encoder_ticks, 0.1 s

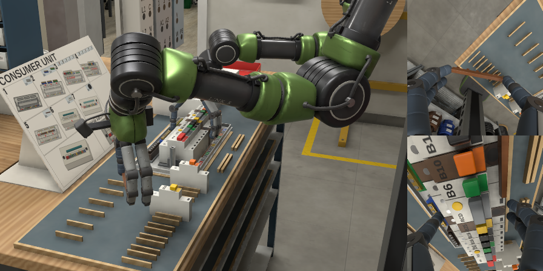R joints -11 -8 101 -13 -56 -141, 481 -137 947, 4 20 -98, -94 35 4, 105, tips 0 -62 146, 12 60 147, -12 61 146. L joints 26 16 93 41 -104 103, 542 369 1067, 0 1 -100, 45 -90 -1, 89, tips 0 55 146, 12 -46 146, -12 -55 147. Torso joints 821. Base. Camera 365 1133 1509, 6 -91 -41, -100 -8 1
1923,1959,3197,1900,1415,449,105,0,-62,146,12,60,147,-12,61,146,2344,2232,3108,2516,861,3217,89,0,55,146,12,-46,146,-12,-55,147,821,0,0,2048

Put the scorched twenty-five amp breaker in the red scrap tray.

1923,1959,3198,1899,1414,449,81,0,-49,146,12,32,147,-12,61,147,2344,2232,3107,2516,861,3217,73,0,52,146,12,-40,146,-12,-56,147,821,0,0,2048
